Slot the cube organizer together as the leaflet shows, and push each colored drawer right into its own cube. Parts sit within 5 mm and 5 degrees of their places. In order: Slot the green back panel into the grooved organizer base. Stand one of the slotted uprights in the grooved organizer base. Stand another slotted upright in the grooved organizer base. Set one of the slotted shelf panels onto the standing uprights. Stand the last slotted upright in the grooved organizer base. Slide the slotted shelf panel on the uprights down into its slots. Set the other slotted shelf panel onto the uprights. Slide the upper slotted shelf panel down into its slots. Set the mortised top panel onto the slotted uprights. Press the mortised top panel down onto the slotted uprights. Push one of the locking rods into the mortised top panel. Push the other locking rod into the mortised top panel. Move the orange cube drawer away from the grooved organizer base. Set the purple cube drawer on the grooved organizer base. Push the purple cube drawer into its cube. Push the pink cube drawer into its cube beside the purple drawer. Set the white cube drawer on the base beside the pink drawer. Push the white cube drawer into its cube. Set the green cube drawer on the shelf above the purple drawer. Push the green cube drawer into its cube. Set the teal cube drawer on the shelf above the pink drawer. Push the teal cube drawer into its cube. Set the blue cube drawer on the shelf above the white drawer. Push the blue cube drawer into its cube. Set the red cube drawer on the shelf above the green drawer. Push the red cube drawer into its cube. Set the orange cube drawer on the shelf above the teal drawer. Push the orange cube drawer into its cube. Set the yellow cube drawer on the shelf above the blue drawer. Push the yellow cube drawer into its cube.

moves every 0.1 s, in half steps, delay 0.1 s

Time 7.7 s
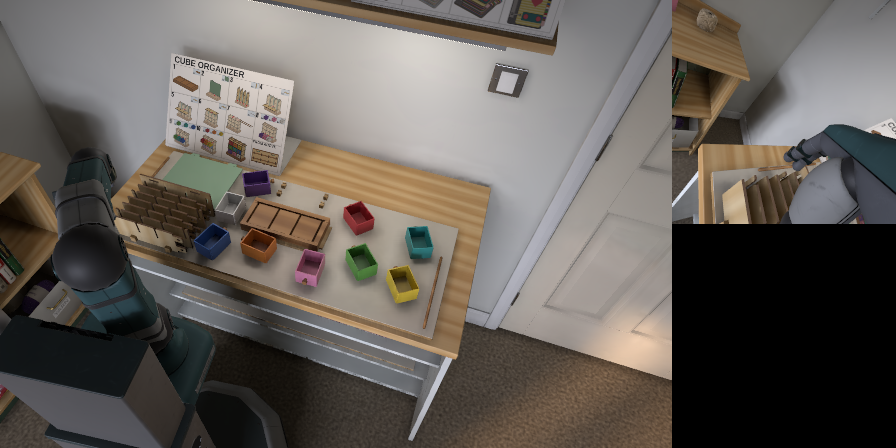C549 R368724461499600499461500592096t515488623i521606624m504606625e417645358

hold
R500498500
R500490500e500490500
R500480500e500478500
R500470500e500468500
R500462500e500462500
R500452500e501458498
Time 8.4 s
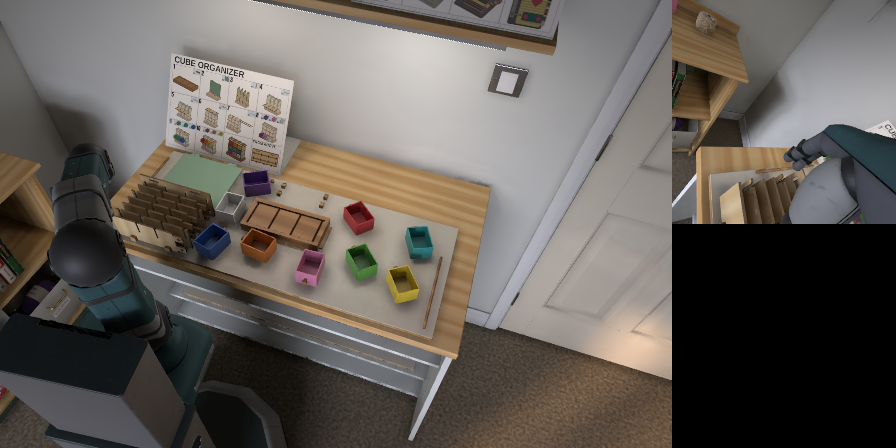C549 R368719461499600499461500592096t515488623i521606624m504606625e417640358

R500444500e501456496
R500450500e501456498
R500454500e500458500
R500460500e500458500
R500458500e500458500
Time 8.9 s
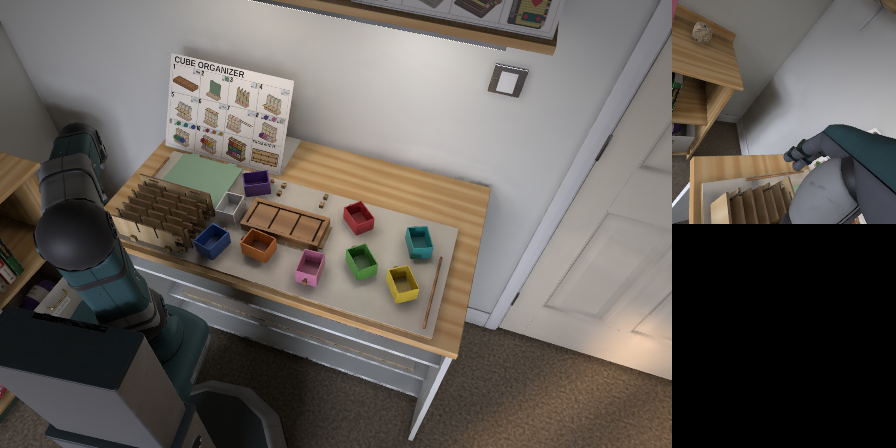C549 R368707461499600499461500592096t515488623i521606624m504606625e417630358

R500456500e500458500
R500458500e500458500
R500458500e500458500
R500460500e500458500
R502460501e500458500
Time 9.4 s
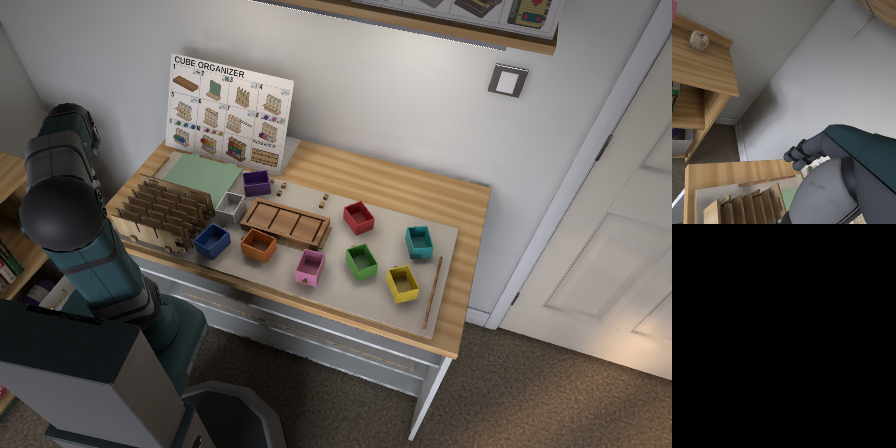C549 R368696461499600499461500592096t515488623i521606624m504606625e417619358

R501460498e500458500
R500456500e500458500
R500458500e500458500
R500460500e500458500
R500460500e500458500
